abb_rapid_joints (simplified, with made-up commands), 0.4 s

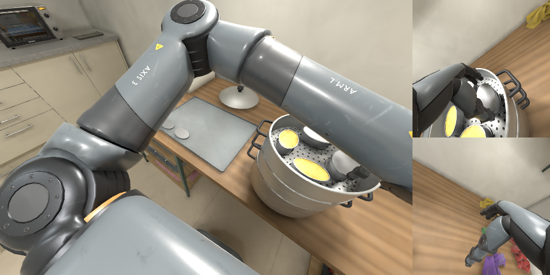R joints 81 138 -63 116 -77 71 -152, 400 -442 309, 1 0 -100, 90 -43 1, 96, tips 17 -13 122, 29 106 123, 6 107 125, -18 107 121. L joints 111 26 -78 112 72 -89 106, 441 -180 226, 5 0 -100, -100 9 -5, 81, tips 17 1 123, 28 -96 125, 6 -96 124, -13 -41 67. Torso joints 570. Base. Camera 118 38 502, 57 32 -76, 49 -87 0
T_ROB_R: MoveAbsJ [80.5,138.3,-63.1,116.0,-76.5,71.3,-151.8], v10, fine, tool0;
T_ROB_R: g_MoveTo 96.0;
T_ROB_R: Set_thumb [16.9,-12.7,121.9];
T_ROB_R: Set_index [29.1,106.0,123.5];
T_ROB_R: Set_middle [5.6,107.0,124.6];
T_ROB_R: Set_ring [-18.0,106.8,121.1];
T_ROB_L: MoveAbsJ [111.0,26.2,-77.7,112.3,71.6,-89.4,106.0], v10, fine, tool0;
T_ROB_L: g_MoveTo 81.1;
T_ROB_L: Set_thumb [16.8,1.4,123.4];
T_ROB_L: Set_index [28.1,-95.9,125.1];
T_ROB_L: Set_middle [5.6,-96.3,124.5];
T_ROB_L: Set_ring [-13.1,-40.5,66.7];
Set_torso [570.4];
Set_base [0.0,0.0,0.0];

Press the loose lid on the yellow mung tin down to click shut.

T_ROB_R: Set_thumb [16.8,-12.7,121.9];
T_ROB_L: MoveAbsJ [111.2,26.4,-76.8,111.4,72.8,-89.7,104.7], v20, fine, tool0;
T_ROB_L: g_MoveTo 54.7;
T_ROB_L: Set_thumb [16.8,-12.9,123.4];
T_ROB_L: Set_index [27.3,-84.2,124.8];
T_ROB_L: Set_middle [5.6,-83.1,124.5];
T_ROB_L: Set_ring [-13.2,-40.5,66.8];
